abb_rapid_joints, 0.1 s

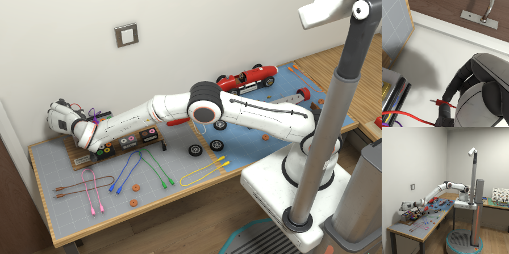R joints -52 68 54 92 -51 -121, 770 554 172, 80 -49 -35, 53 85 3, 0, tips 24 53 155, 26 78 157, 9 64 89, -14 61 79, -32 60 72. Torso joints 579. Base. Camera -433 764 1269, 58 -36 -73, -54 -84 -1
MoveAbsJ [-51.9,67.7,54.2,91.5,-51.2,-121.4], vmax, fine, tool0;
g_MoveTo 0.0;
Set_thumb [24.4,52.5,154.7];
Set_index [26.0,78.2,156.9];
Set_middle [9.4,64.1,89.2];
Set_ring [-14.3,61.1,79.4];
Set_little [-31.7,59.5,72.0];
Set_torso [579.2];
Set_base [0.0,0.0,0.0];

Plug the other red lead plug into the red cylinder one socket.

MoveAbsJ [-51.8,67.7,54.4,91.1,-51.1,-121.0], vmax, fine, tool0;
g_MoveTo 0.2;
Set_thumb [25.4,57.5,152.6];
Set_index [27.0,73.2,154.9];
Set_middle [9.4,64.1,88.2];
Set_ring [-14.4,61.3,79.2];
Set_little [-31.2,59.5,71.8];
Set_base [0.0,0.2,0.0];
